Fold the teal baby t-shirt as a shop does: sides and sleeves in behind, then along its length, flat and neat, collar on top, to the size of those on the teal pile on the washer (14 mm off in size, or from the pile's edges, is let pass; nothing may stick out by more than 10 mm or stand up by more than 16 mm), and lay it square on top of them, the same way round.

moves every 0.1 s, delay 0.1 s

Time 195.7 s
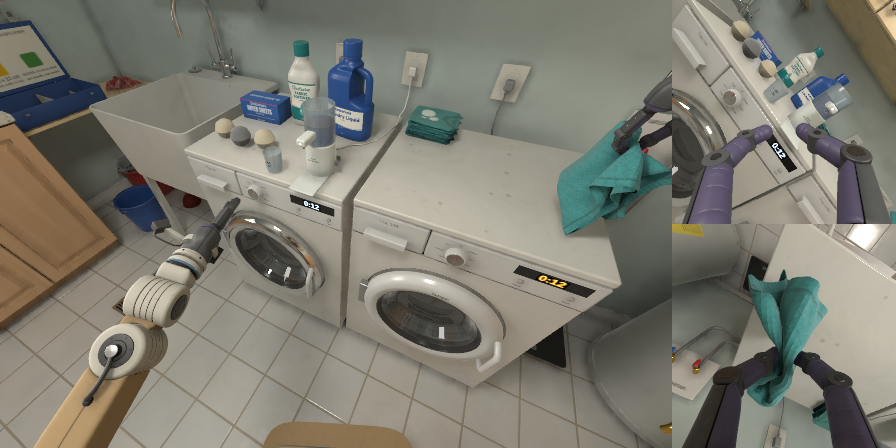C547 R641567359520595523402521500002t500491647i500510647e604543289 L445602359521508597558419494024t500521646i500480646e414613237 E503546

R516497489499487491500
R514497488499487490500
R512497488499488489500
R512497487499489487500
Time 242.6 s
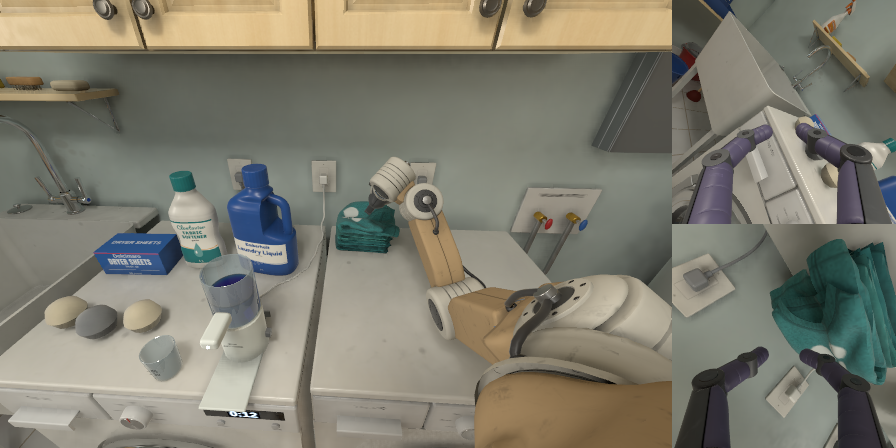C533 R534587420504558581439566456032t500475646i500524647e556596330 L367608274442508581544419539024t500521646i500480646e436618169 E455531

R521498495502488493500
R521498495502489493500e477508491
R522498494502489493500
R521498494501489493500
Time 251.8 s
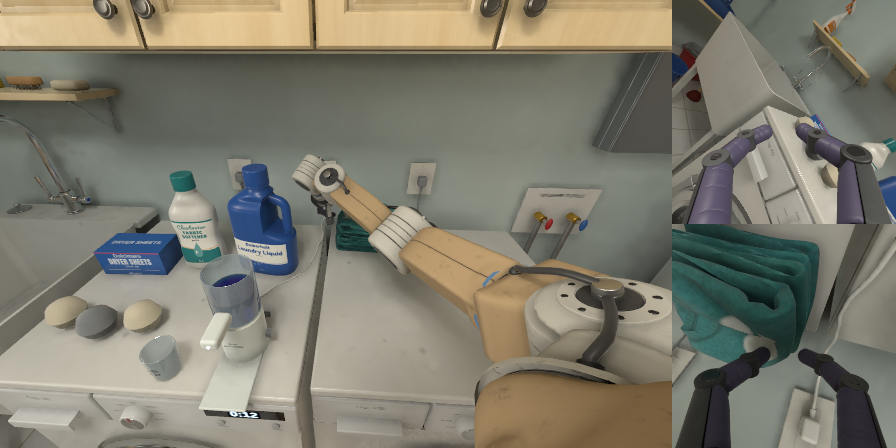C533 R506603430530575559405530511029t500477646i500523647e531568343 L367608273442508581543419539024t500521646i500480646e436618169 E455531

R501504498
R501504498
R500504498
R500504498
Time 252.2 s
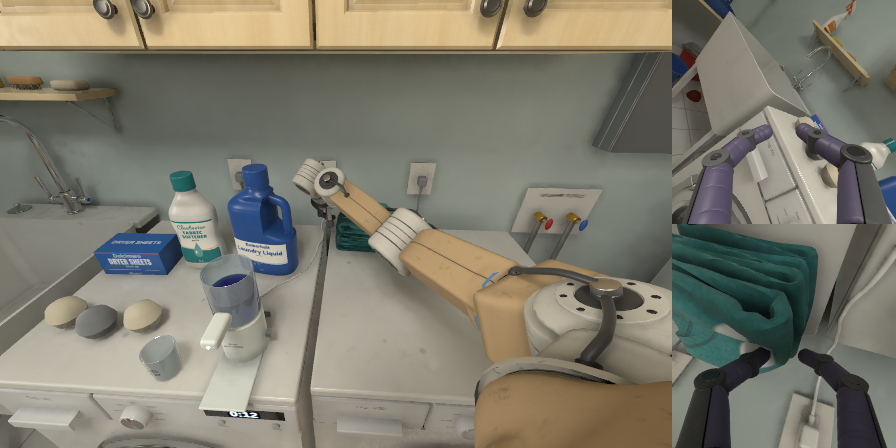C533 R506605430530575559405530511029t500477646i500523647e531569343 L367608273442508581543419539024t500521646i500480646e436618169 E455531

R500503498
R501502498
R501501498
hold
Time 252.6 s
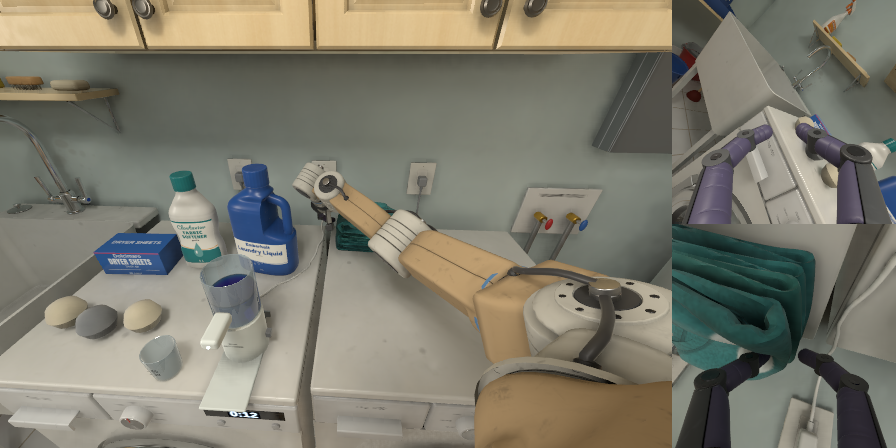C533 R506608430530575559405530511029t500477646i500523647e531570343 L367608273442508581543419539024t500521646i500480646e436618169 E455531

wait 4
Rt500503500i500497500
R501498498t500505499i500493498
R501497498t500505500i500495500
Rt500505498i500493498
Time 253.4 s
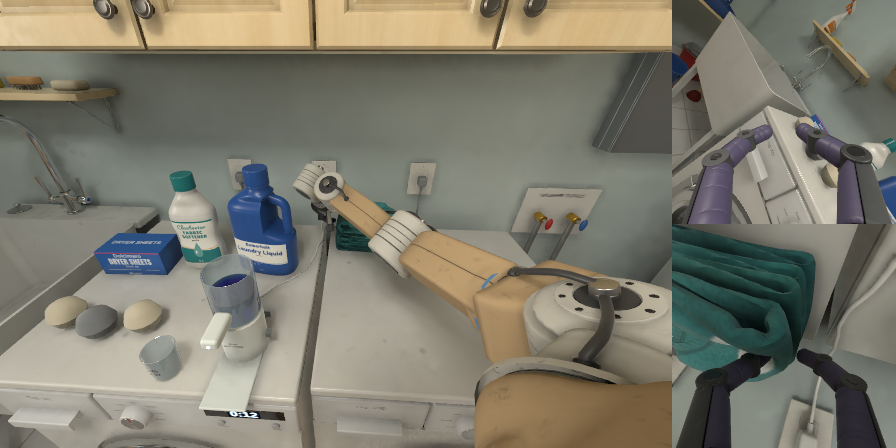C533 R506608430530575559405530511024t500479646i500520646e531570343 L367608273442508581543419539024t500521646i500480646e436618169 E455531

R501497498t500511496i500485495
R501496498t500504500i500497501
Ri500500502
R500496498t500501502i500500503
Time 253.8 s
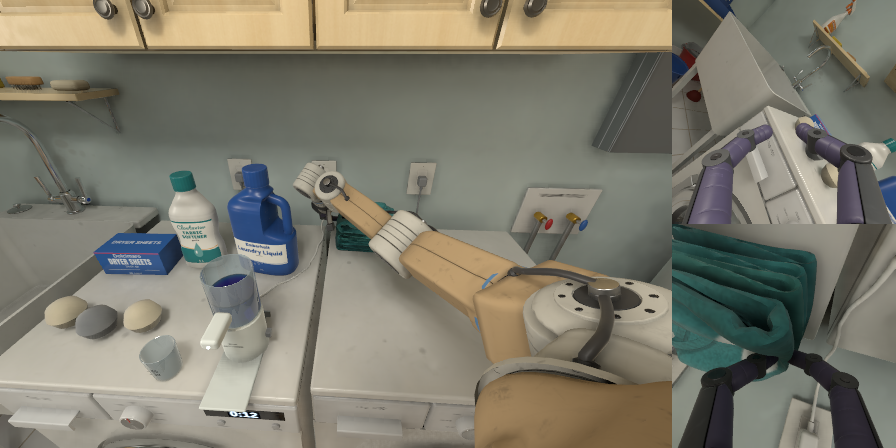C533 R506607430530575559405530511008t500486645i500511645e531570343 L367608273442508581543419539024t500521646i500480646e436618169 E455531

Rt500503501i500497501
R501497499t500504500i500495500
R501497499t500506500i500494500
Rt500506500i500494500
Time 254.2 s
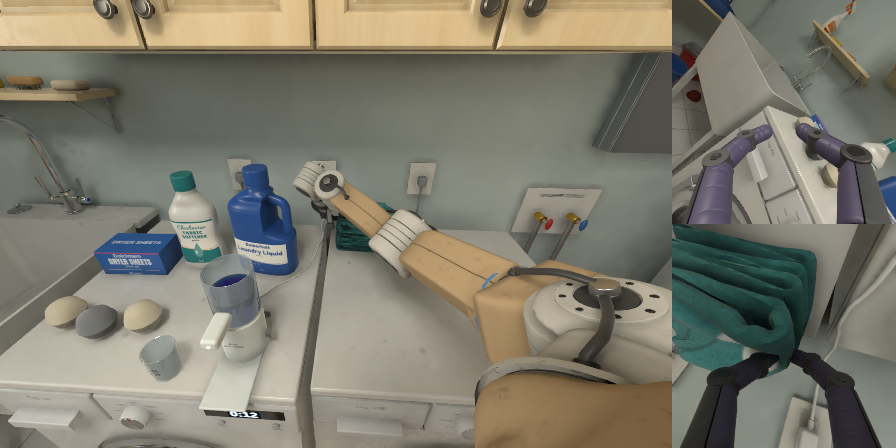C533 R506606430530575559405530511005t500488646i500510647e531569343 L367608273442508581543419539024t500521646i500480646e436618169 E455531

Rt500507499i500493499
Rt500503499i500491499
Rt500510496i500487494
Rt500518491i500475486
Rt500526486i500466478
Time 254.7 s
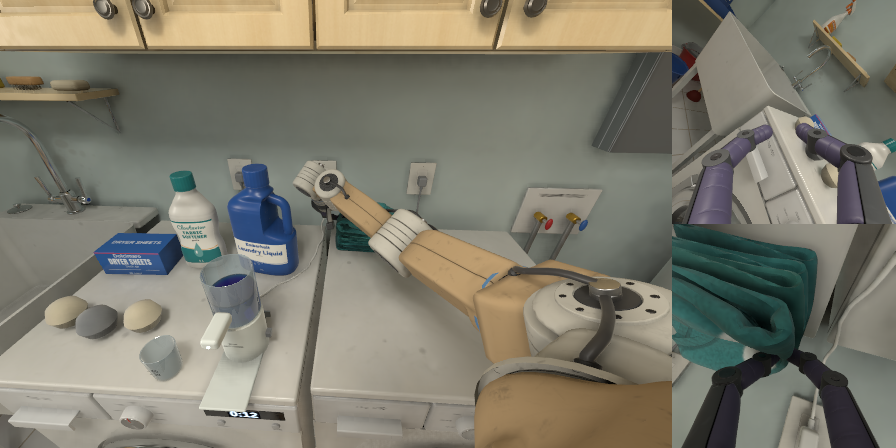C533 R506606430530575559405530511000t500490647i500507648e531569343 L367608273442508581543419539024t500521646i500480646e436618169 E455531

Rt500526486i500465478
Rt500526486
hold
hold
hold
hold
R501498498
hold
hold
R501498498
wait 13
R502489498
R504479498
R506474497
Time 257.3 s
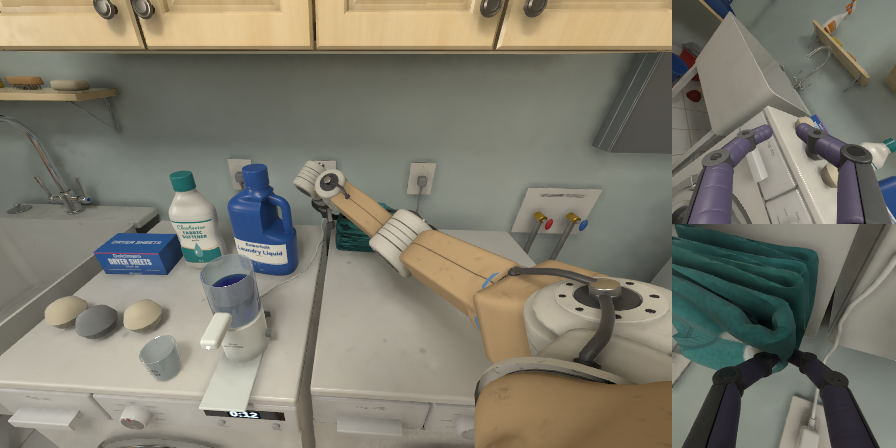C533 R506605430530575559405530511000t500491647i500507648e532569343 L367608273442508581543419539024t500521646i500480646e436618169 E455531

R507476497
R508476497501500500500
R510477496501500501500
R512478496501500501500
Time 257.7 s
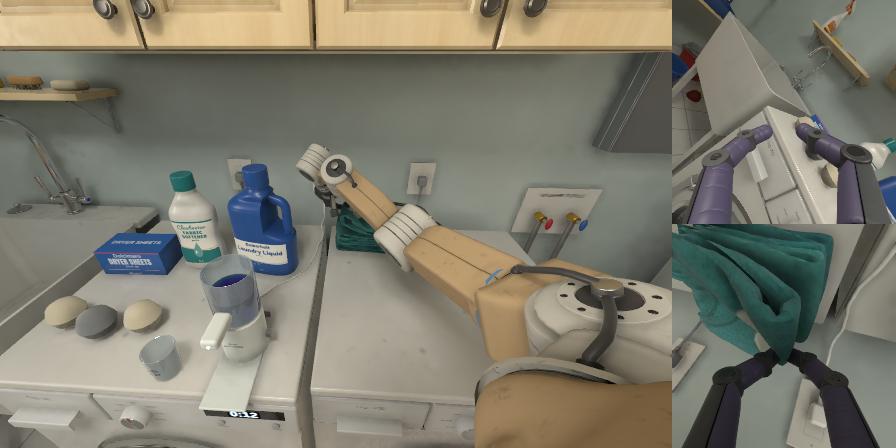C533 R509595430530575559405529511000t500491647i500507648e534568344 L367608273442508581543419539024t500521646i500480646e436618169 E455531

R512478496501500501500
R513478496501500502500
R514479496501500502500
R515481496502500502500
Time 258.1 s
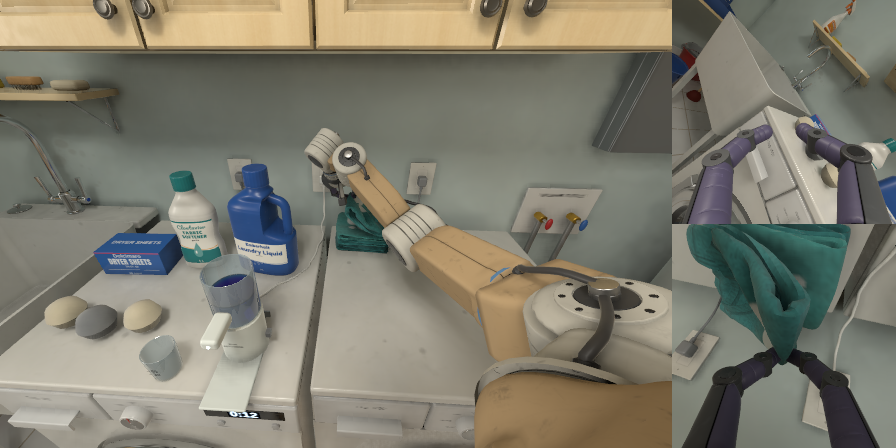C533 R514587428528575560404527511000t500491647i500507648e538568345 L367608273442508581543419539024t500521646i500480646e436618169 E455531

R515480496502500502500
R516481495502500502500
R517482495501500502500
R519483495501500502500
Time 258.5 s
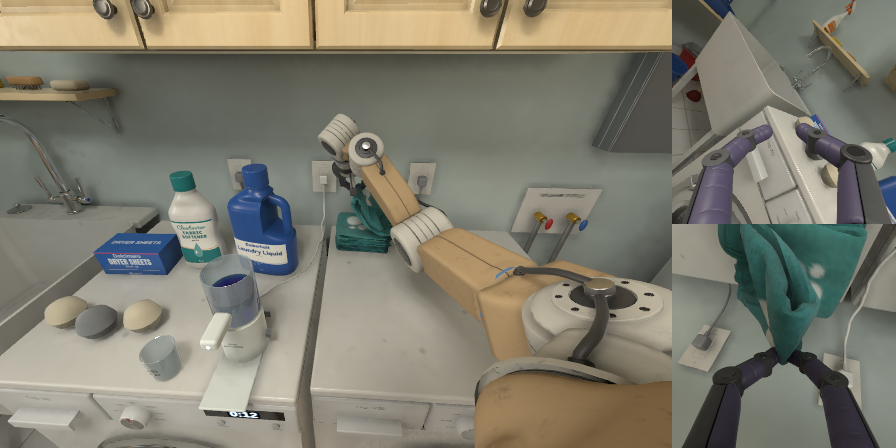C533 R521578427525574562403523511000t500491647i500507648e542570345 L367608273442508581543419539024t500521646i500480646e436618169 E455531

R517484496501500502500
R512489496
hold
hold
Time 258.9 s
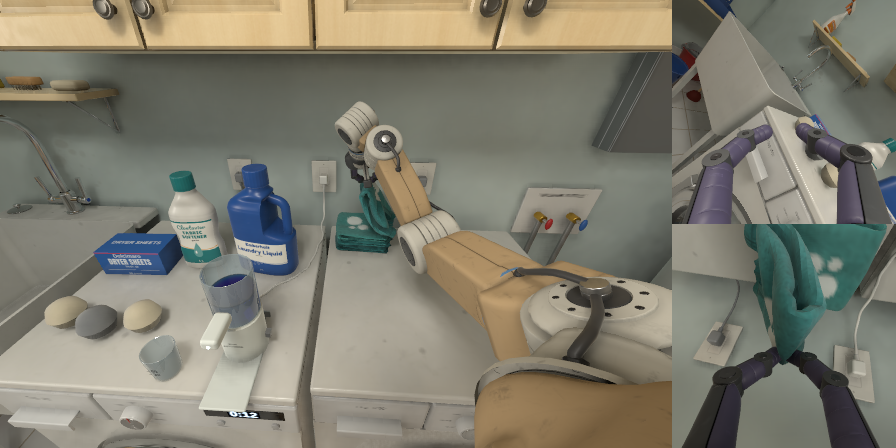C533 R526574426523574563403520511000t500491647i500507648e544570345 L367608273442508581544419539024t500521646i500480646e436618169 E455531

hold
hold
hold
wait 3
R500497498501500501500
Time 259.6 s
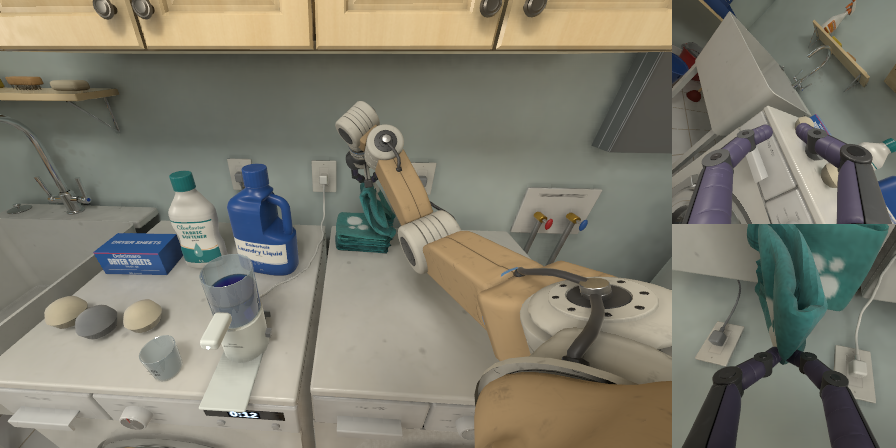C533 R526574426523574563403521511000t500491647i500507648e544570345 L367608273442508581543419539024t500521646i500480646e436618169 E455531

hold
R500498498
hold
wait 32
R510489496502500501500
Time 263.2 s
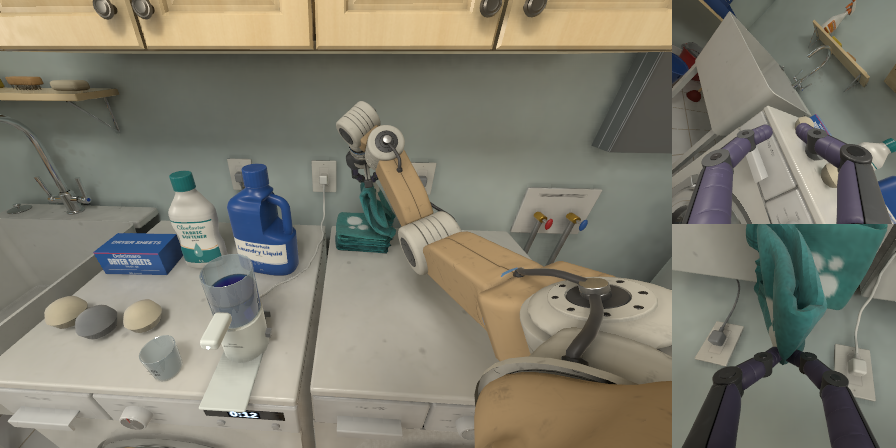C533 R526574426522574564403520511000t500491647i500507648e544571345 L367608273442508581543419539024t500521646i500480646e436618169 E455531

R520479493504499503500
R524475491505499504500
R522477491505499503500
R519479491505499503500
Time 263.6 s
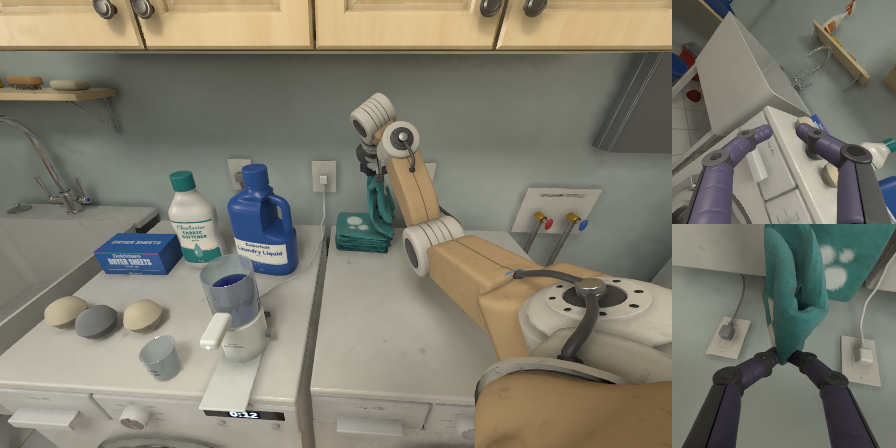C533 R532568424519572567402516511000t500491647i500507648e546573345 L367608273442508581544419539024t500521646i500480646e436618169 E455531

R516481490506499503500
R513481484507499504500
R509482477508499504500
R506485471509499504500
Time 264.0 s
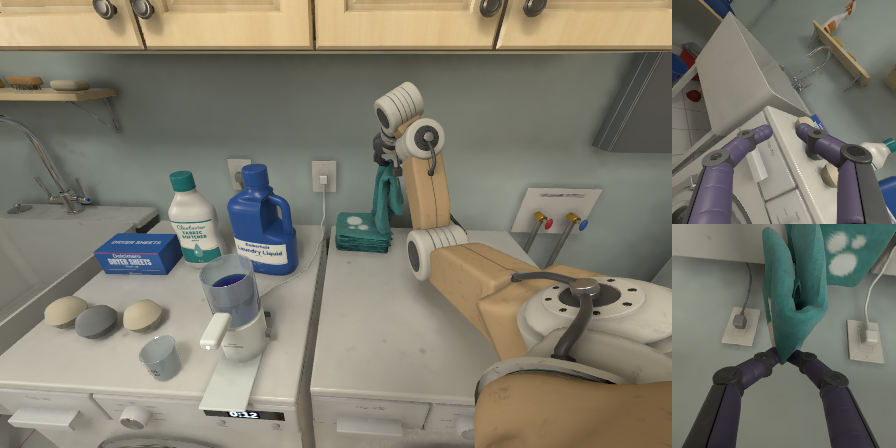C533 R539560420514566573401510510000t500491647i500507648e547576343 L367608273442508581544419539024t500521646i500480646e436618169 E455531

R503489468509499504500
R500494468508499504500
R498498469507499503500
R497499469508500503500e515520488
